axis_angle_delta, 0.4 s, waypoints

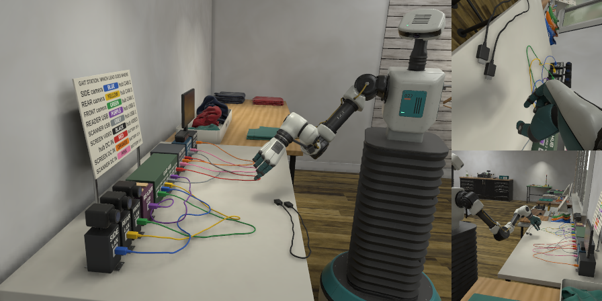R 526 -514 885, -4 -60 -80, 99 6 -9, 17, tips 15 25 124, 15 69 126, 6 44 74, -10 40 66, -22 39 60. Base. Camera 1687 -208 1325, -90 -34 -28, -36 93 2

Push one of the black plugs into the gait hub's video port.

position: 2.0 5.5 -1.2; rotation: -0.10 -0.09 -0.99 25.9; gripper: 1.6; thumb: 0.0 0.0 0.0; index: 0.0 0.0 0.0; middle: 0.0 0.0 0.0; ring: 0.0 0.0 0.0; little: 0.0 0.0 0.0
base: 0.0 0.0 0.0
